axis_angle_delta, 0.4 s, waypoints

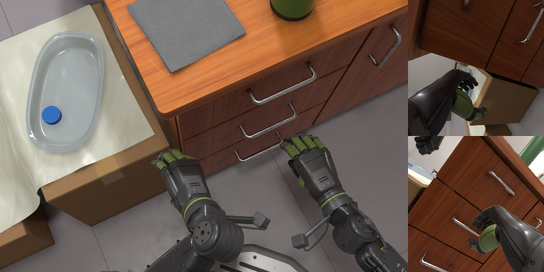R 437 47 458, 46 45 -77, 54 54 64, 30, tips 15 24 124, 21 69 125, 4 69 125, -12 70 121, -28 72 109. L 282 253 538, -4 46 -89, -90 -41 -17, 57, tips 15 -11 124, 21 -83 125, 4 -83 125, -12 -83 122, -28 -85 109. Camera 107 124 1485, 29 11 -95, 33 -94 -1

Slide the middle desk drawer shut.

done
